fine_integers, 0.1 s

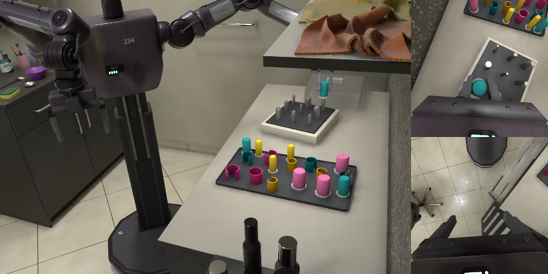R 539 -134 328, 0 0 -100, 0 100 0, 110. L 196 769 156, 42 -22 -88, -46 -89 0, 31. Base. Camera 1476 5 780, -85 17 -49, 24 97 -9
53933,-13394,32799,-1,-31399,21,11000,19626,76870,15623,28526,-6898,7264,3066,0,0,0

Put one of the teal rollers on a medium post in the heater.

53928,-13336,32814,4,-31410,15,11000,19701,76908,15097,28519,-6895,7269,2660,-3,5,1
